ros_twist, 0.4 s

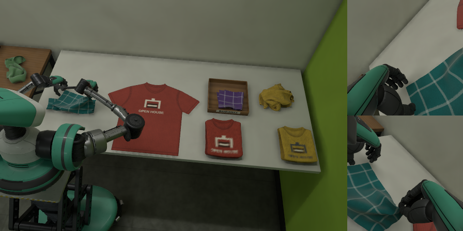R 507 -108 912, 0 1 -100, 98 18 0, 0, tips 15 44 124, 22 53 126, 4 49 125, -13 47 121, -28 49 109. L 564 81 854, 1 0 -100, -96 26 -1, 46, tips 15 -16 125, 21 -77 125, 4 -77 125, -13 -78 121, -27 -80 109. Base. Camera -512 -664 2262, 57 4 -82, 10 -99 2

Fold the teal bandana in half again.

right_twist: {linear: {x: 0.000, y: 0.000, z: 0.000}, angular: {x: 0.00, y: 0.00, z: 0.00}}
right_gripper: {position: 0.000}
right_thumb: {thumb_x: 0.000, thumb_y: 0.000, thumb_z: 0.000}
right_index: {index_x: 0.000, index_y: 0.000, index_z: 0.000}
right_middle: {middle_x: 0.000, middle_y: 0.000, middle_z: 0.000}
right_ring: {ring_x: 0.000, ring_y: 0.000, ring_z: 0.000}
right_little: {little_x: 0.000, little_y: 0.000, little_z: 0.000}
left_twist: {linear: {x: 0.004, y: -0.008, z: -0.045}, angular: {x: 0.00, y: 0.00, z: 0.00}}
left_gripper: {position: 0.046}
left_thumb: {thumb_x: 0.000, thumb_y: 0.000, thumb_z: 0.000}
left_index: {index_x: 0.000, index_y: 0.000, index_z: 0.000}
left_middle: {middle_x: 0.000, middle_y: 0.000, middle_z: 0.000}
left_ring: {ring_x: 0.000, ring_y: 0.000, ring_z: 0.000}
left_little: {little_x: 0.000, little_y: 0.000, little_z: 0.000}
cmd_vel: {linear: {x: 0.000, y: 0.000}, angular: {z: 0.000}}
